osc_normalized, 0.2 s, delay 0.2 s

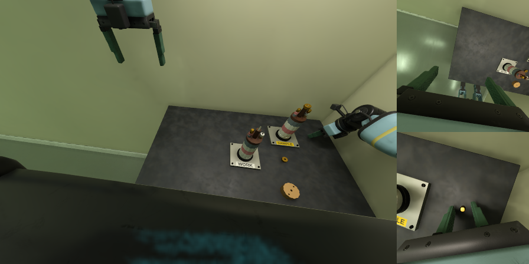R 606 -522 18, 30 17 -94, 49 -87 0, 38. L 484 217 395, 0 0 -100, 0 -100 0, 110. Base. Camera 126 10 555, 61 8 -79, 13 -99 0

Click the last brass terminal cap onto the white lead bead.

[0.003, 0.001, -0.006, 0.000, 0.012, 0.014, 1.00, 0.000, 0.000, 0.000, 0.000, 0.000, 0.000, -1.00, 0.000, 0.000, 0.000]
